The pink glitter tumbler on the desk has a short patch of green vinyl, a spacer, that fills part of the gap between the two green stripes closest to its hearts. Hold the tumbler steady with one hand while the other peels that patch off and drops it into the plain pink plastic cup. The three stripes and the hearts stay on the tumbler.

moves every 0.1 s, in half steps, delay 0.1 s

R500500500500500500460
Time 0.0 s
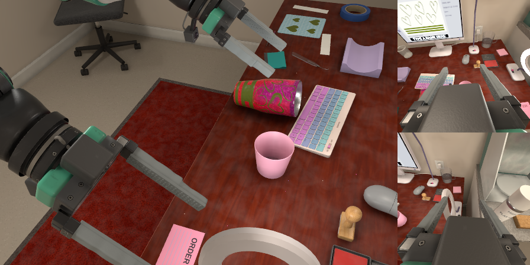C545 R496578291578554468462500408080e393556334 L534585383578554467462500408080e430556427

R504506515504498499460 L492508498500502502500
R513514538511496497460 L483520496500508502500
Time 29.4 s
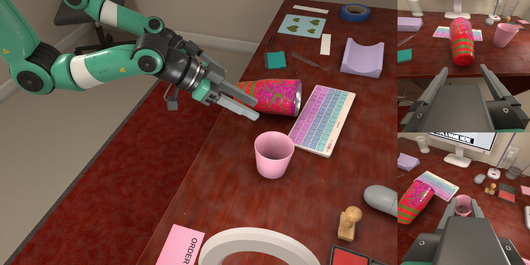C545 R526618385582558497496500400034e415588390 L508649456578548459461486409080e408589491

hold
hold
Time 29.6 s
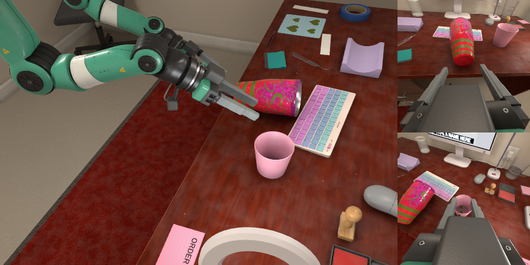C545 R526618385582558497496500400034e415588390 L508649456578548459461486409080e408589491

hold
hold
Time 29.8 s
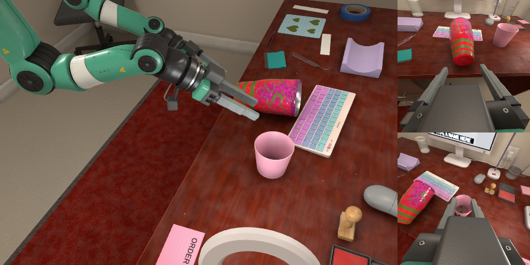C545 R526618385582558497496500400034e415588390 L508649456578548459461486409080e408589491

hold
hold
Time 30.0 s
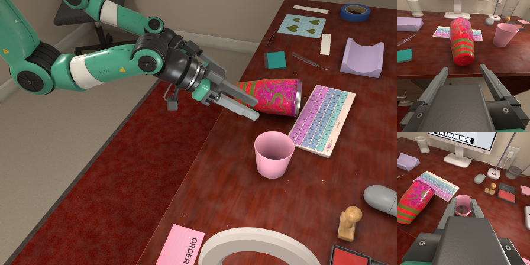C545 R526618385582558497496500400034e415588390 L508649456578548459461486409080e408589491

hold
hold
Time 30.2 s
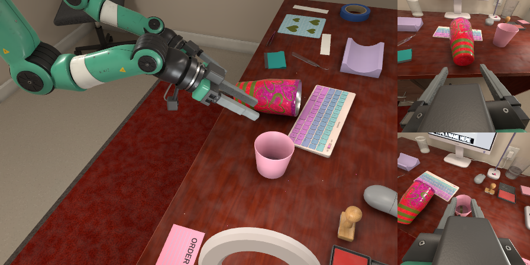C545 R526618385582558497496500400034e415588390 L508649456578548459461486409080e408589491

hold
hold
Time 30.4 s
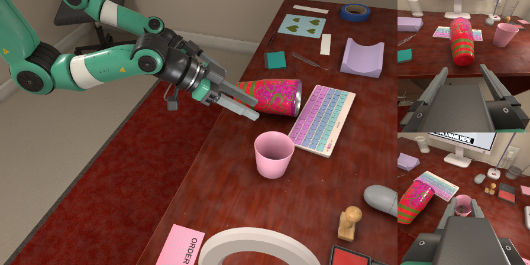C545 R526618385582558497496500400034e415588390 L508649456578548459461486409080e408589491

hold
hold
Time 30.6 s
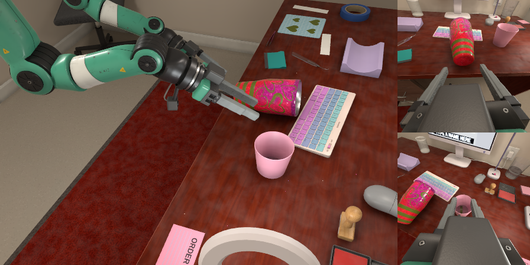C545 R526618385582558497496500400034e415588390 L508649456578548459461486409080e408589491

done
